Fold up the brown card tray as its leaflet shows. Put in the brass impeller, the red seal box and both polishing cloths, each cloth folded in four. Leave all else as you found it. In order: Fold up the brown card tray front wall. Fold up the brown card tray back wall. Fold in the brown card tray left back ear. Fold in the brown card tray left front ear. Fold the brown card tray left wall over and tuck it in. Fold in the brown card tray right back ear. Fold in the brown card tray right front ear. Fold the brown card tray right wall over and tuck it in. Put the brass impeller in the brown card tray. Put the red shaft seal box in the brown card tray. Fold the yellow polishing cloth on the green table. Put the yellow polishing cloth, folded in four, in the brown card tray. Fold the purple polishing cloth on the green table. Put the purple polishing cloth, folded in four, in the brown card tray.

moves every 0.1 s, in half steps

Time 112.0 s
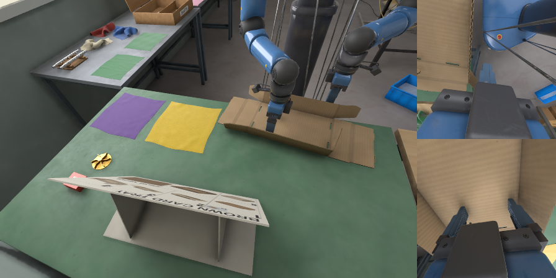C550 R550644383500600500454500411094e536582461 L609635402500600500545500589000e674571446

L528534510
L517522503
hold
hold
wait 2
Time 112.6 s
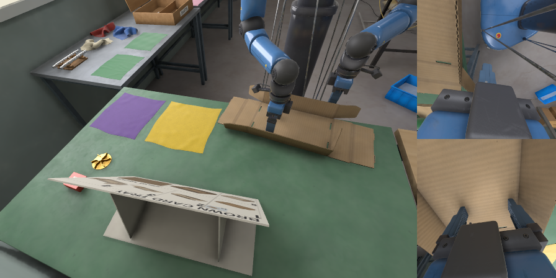C550 R550644383500600500454500411094e536582461 L612638403500600500545500589000e676569450

hold
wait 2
L518504469503502501500
L538506445
L547506449
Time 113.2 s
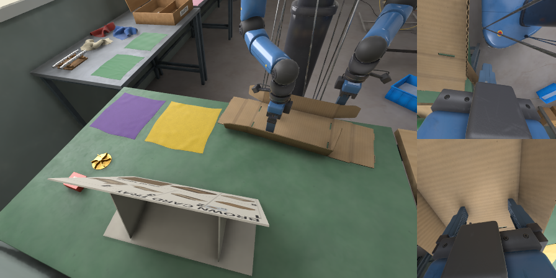C550 R550644383500600500454500411094e536582461 L618639397500600501546499589000e668570457

L550504459
L540504456
L529504449
L513504448
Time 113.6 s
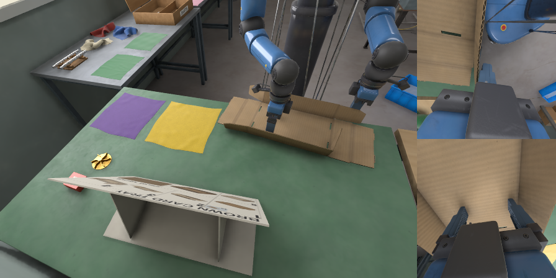C550 R550644383500600500454500411094e536582461 L626640387500600501546499589000e654572462

L499502455
L491500462
L490500468
L493500478
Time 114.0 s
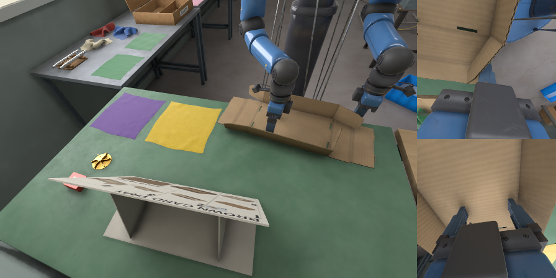C550 R550644383500600500454500411094e536582461 L624640380500600501546499589000e650575455

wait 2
L499502498
L498502497
L491504487
L483504475
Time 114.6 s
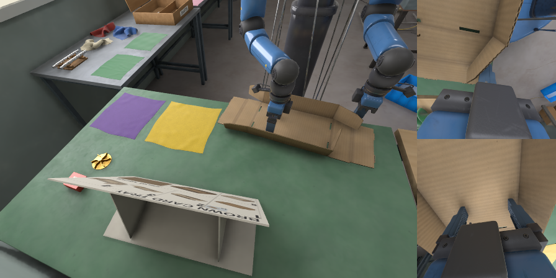C550 R550644383500600500454500411094e536582461 L624640379500600501546499589000e649576454

L473504470
L460502469
L452500475
L446500484
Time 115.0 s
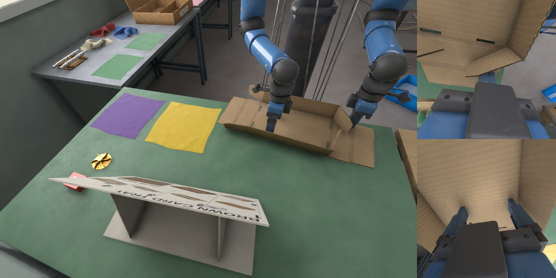C550 R550644383500600500454500411094e536582461 L616640374500600501546499589000e649578445

L443502495
L445502504
L451502509
L457504512
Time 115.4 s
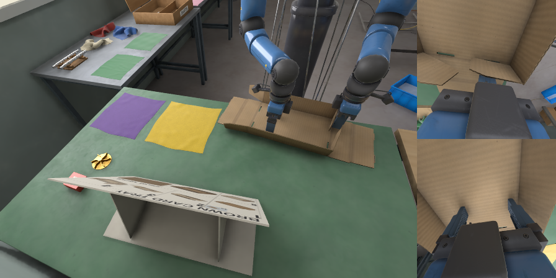C550 R550644383500600500454500411094e536582461 L604640374500600501546499589000e650580439

L463504517
L468504524
L471504529
L478504532
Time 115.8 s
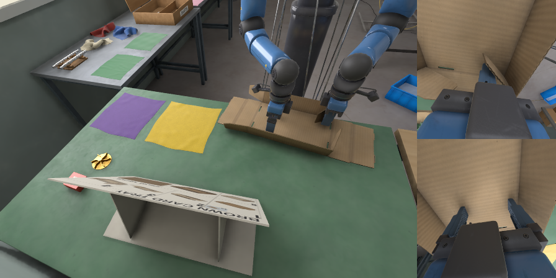C550 R550644383500600500454500411094e536582461 L597641380500600500546499589000e652580437

L484502530
L491502526
L493500519
L496500512
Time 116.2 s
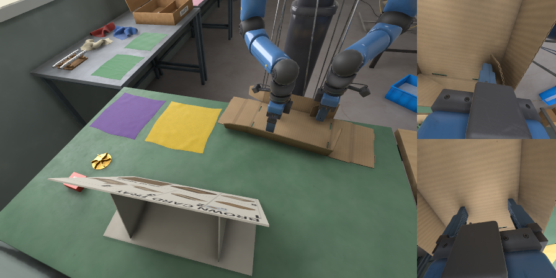C550 R550644383500600500454500411094e536582461 L595641386500600500546500589000e656579437

L499500506
hold
hold
hold
hold
